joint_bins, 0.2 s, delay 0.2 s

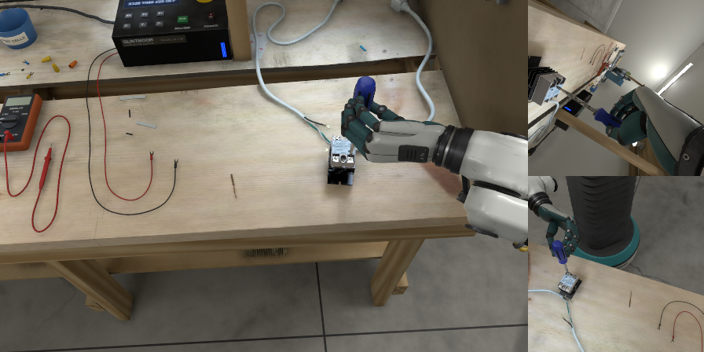R joints -16 45 121 12 -18 -57, 496 -367 215, 90 -42 -14, 41 91 -8, 20, tips 16 27 125, 22 62 126, 4 63 125, -12 61 121, -26 56 108. Torso joints 426. Camera 275 58 770, 40 -36 -85, -73 -68 -6

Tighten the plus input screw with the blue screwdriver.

128 126 126 131 129 123 15 128 128 128 128 128 128 128 128 128 128 128 128 128 128 128 128
